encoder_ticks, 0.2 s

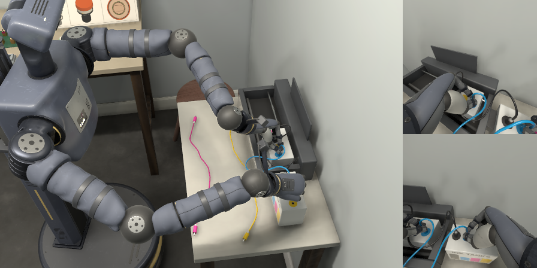R joints 69 24 -58 59 70 -50 35, 746 -104 124, 2 54 -84, 100 0 2, 0, tips 17 39 124, 16 55 125, 7 44 67, -10 41 60, -21 41 54. L joints 91 8 -104 70 47 -76 142, 718 23 124, 47 -29 -83, -54 -84 -1, 0, tips 18 -38 125, 18 -53 126, 6 -45 63, -10 -43 56, -22 -42 50. Torso joints 598. Base. Camera 596 -853 1190, -9 65 -76, 99 10 -3
2832,2325,1388,2714,2847,1477,2444,0,17,39,124,16,55,125,7,44,67,-10,41,60,-21,41,54,3088,2141,859,2839,2580,1188,3661,0,18,-38,125,18,-53,126,6,-45,63,-10,-43,56,-22,-42,50,598,0,0,2048

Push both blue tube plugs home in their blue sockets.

2840,2326,1387,2719,2842,1455,2454,0,15,47,122,17,48,123,7,44,67,-10,41,60,-21,41,54,3092,2140,866,2839,2594,1177,3646,0,16,-52,120,19,-37,120,6,-45,63,-10,-44,55,-21,-41,51,596,0,0,2048
